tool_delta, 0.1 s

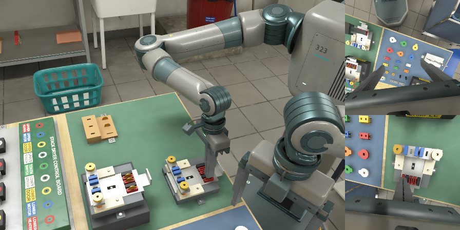R 159 785 626, 6 98 -16, -36 17 92, 1. L 214 551 327, 0 100 0, 74 0 -67, 128. Base. Camera 845, 4 66 75, 100 -5 0

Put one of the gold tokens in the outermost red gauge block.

R500501504500500500499 L500500500 B500500500
